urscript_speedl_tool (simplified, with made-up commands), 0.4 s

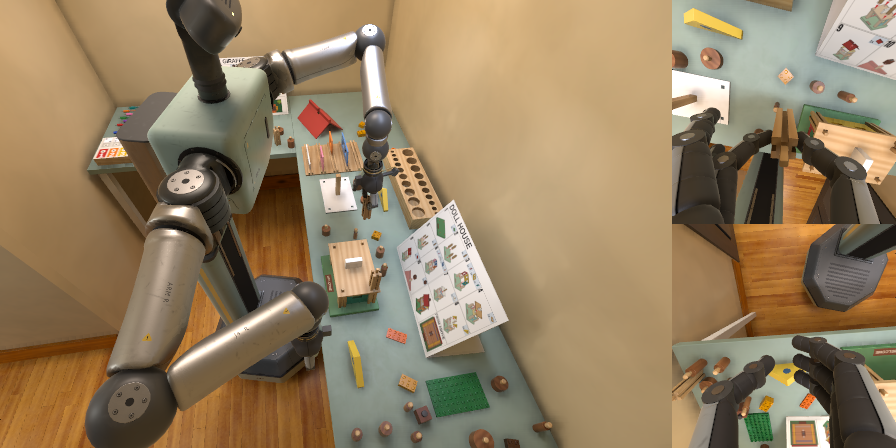R -53 845 265, 0 100 0, -16 0 99, 20, tips 0 -20 145, 23 18 146, 0 18 147, -23 18 146. L 127 807 753, 1 100 2, 28 2 -96, 19, tips 0 20 145, 23 -78 145, 0 -17 146, -23 -77 145. Base. Camera 1035, 2 78 63, 100 -2 0

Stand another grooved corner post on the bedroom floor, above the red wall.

right: speedl(in_tool([0.000, -0.001, 0.000, 0.00, 0.00, 0.00]), a=5)
right: rq_move(213)
right: set_thumb([0.000, 0.000, 0.000])
right: set_index([0.000, 0.000, 0.000])
right: set_middle([0.000, 0.000, 0.000])
right: set_ring([0.000, 0.000, 0.000])
left: speedl(in_tool([-0.078, 0.158, -0.044, -0.01, 0.00, 0.23]), a=5)
left: rq_move(247)
left: set_thumb([0.000, 0.000, 0.000])
left: set_index([0.000, 0.000, 0.000])
left: set_middle([0.000, 0.000, 0.000])
left: set_ring([0.000, 0.000, 0.000])
set_base([0.000, 0.000, 0.000])
